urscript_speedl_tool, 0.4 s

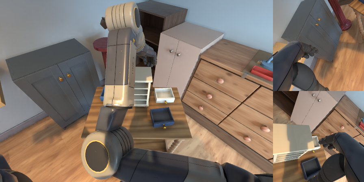R 10 313 411, -9 100 -1, 63 7 78, 96, tips 15 -12 123, 21 106 124, 4 106 125, -13 107 122, -28 104 102. L -658 372 126, 0 100 0, -1 0 -100, 96, tips 15 12 123, 21 -106 124, 4 -106 125, -13 -107 122, -28 -104 102. Base. Head 1 48. Camera 1460, 0 74 67, 100 0 0

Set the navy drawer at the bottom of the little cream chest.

speedl(in_tool([0.007, 0.007, -0.001, -0.07, 0.05, -0.03]), a=5) # right
rq_move(0) # right
set_thumb([0.000, 0.010, 0.002]) # right
set_index([0.000, -0.010, 0.002]) # right
set_middle([0.000, -0.010, 0.000]) # right
set_ring([0.000, -0.010, 0.000]) # right
set_little([0.000, -0.007, 0.005]) # right
speedl(in_tool([0.000, 0.000, 0.000, 0.00, 0.00, 0.00]), a=5) # left
rq_move(0) # left
set_thumb([0.000, -0.010, 0.002]) # left
set_index([0.000, 0.010, 0.002]) # left
set_middle([0.000, 0.010, 0.000]) # left
set_ring([0.000, 0.010, 0.000]) # left
set_little([0.000, 0.007, 0.005]) # left
set_base([0.000, 0.000, 0.000])
set_head([0.00, 0.00])
